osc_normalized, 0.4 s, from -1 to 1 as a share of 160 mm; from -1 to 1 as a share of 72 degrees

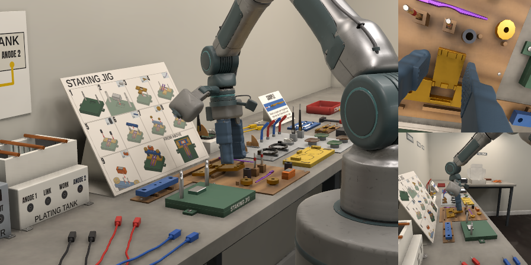R 609 -93 45, -17 1 -99, -41 91 8, 48. Base. Camera -689 866 454, 81 -55 -21, -56 -83 -1

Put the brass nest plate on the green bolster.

[-0.002, 0.004, -0.093, 0.000, 0.000, 0.000, -0.08, 0.000, 0.000, 0.000]
